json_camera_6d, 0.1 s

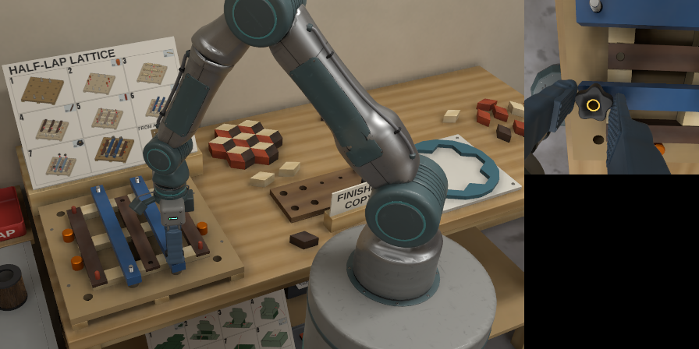R -189 149 1415, -4 80 60, -17 -60 78, 39. Base. Camera 1077, 2 -80 -60
{"arm": {"position": [-0.189, 0.149, 1.415], "rotation": [-0.984, 0.076, -0.160, -0.173, -0.601, 0.780], "gripper": 0.039}, "base": [0.000, 0.000, 0.000]}

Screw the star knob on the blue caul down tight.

{"arm": {"position": [-0.187, 0.150, 1.415], "rotation": [-0.997, 0.018, -0.079, -0.074, -0.607, 0.792], "gripper": 0.031}, "base": [0.000, 0.000, 0.000]}
